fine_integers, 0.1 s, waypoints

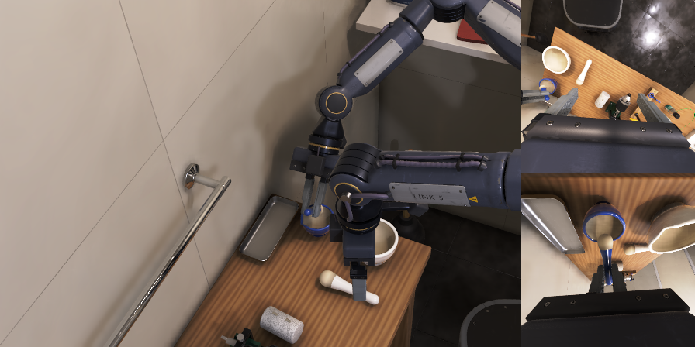R 598 -73 107, 21 68 -70, -95 30 0, 13. L 497 161 270, 0 0 -100, 0 100 0, 110. Base. Camera 488 813 1256, 15 -64 -75, -99 -9 -11
59796,-7308,10747,-14436,19641,6021,1280,49704,16122,27019,0,-31396,-10,11000,0,0,0

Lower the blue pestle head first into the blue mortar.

59838,-7257,10800,-14513,19751,5957,130,49641,16143,27046,0,-31406,-3,11000,-30,0,1
